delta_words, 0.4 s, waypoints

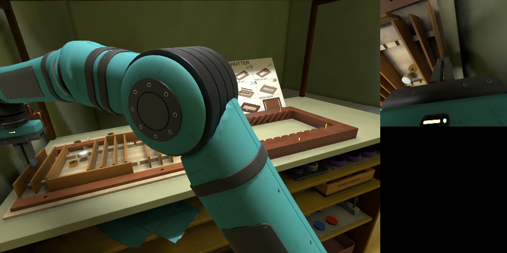R -496 287 514, 0 100 0, -95 0 -30, 5. Base. Camera 346, -2 37 93, 100 7 0

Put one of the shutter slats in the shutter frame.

R right 11 up 63 away 3 tipaway 0 close 5
